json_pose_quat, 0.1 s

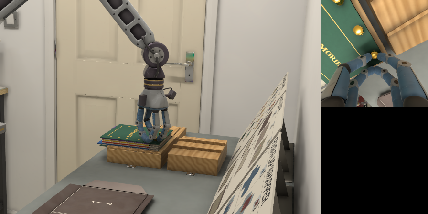R 482 -542 909, 0 0 -100, -49 -87 0, 10, tips 18 -13 146, 18 14 146, -18 4 146, -18 -5 145. Camera -889 -939 1304, 94 26 -21, 27 -96 4
{"arm": {"position": [0.482, -0.542, 0.909], "rotation": [0.001, -0.967, 0.253, 0.000], "gripper": 0.010, "thumb": [0.018, -0.013, 0.146], "index": [0.018, 0.014, 0.146], "middle": [-0.018, 0.004, 0.146], "ring": [-0.018, -0.005, 0.145]}}

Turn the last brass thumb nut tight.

{"arm": {"position": [0.483, -0.543, 0.909], "rotation": [0.001, -0.967, 0.255, -0.001], "gripper": 0.008, "middle": [-0.018, 0.005, 0.146], "ring": [-0.018, -0.006, 0.146]}}
